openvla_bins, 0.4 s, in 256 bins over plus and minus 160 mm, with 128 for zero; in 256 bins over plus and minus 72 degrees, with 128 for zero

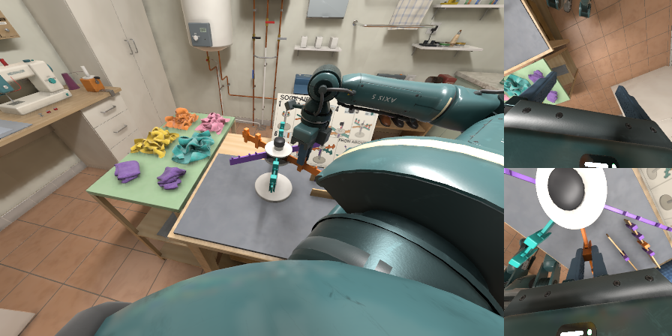R 151 -28 498, 0 72 70, 67 -51 53, 15. L -409 5 48, 0 72 69, -74 46 -48, 110. Base. Head -42 44. Camera 543, 0 -72 -69

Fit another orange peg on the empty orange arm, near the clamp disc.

128 128 128 128 128 128 58 128 128 128 128 128 128 255 128 128 128 128 128
